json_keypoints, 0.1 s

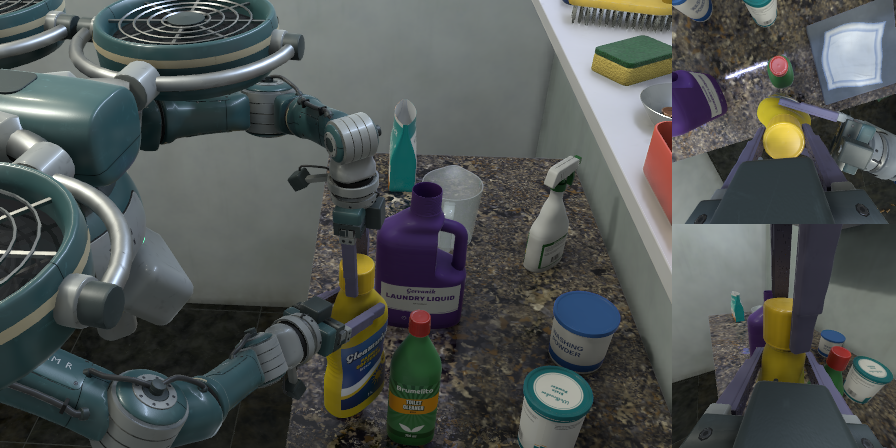R 375 215 267, 38 89 -26, 92 -39 0, 58. L 373 210 321, 5 -1 -100, -6 -100 0, 52. Camera 538 -599 1007, -19 79 -58, 97 24 0
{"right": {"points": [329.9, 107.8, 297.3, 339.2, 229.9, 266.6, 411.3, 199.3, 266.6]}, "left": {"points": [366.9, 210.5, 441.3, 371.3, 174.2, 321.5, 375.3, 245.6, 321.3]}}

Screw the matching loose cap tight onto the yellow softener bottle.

{"right": {"points": [329.9, 107.8, 296.9, 343.6, 228.0, 266.5, 406.9, 201.2, 266.5]}, "left": {"points": [367.9, 210.8, 441.2, 371.9, 166.4, 321.5, 376.7, 253.8, 321.3]}}
